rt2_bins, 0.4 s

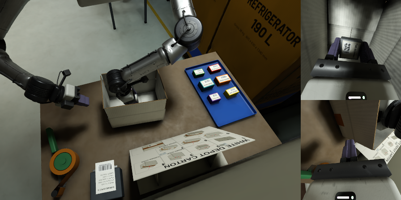R 414 -237 186, 9 66 -74, 10 74 67, 0. L 418 -32 101, 4 34 -94, 99 -13 0, 53. Base. Camera 820 -102 808, -46 18 -87, 33 94 2

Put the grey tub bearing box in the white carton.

0 128 128 128 128 128 128 255 128 128 78 128 128 128 147 128 128 128
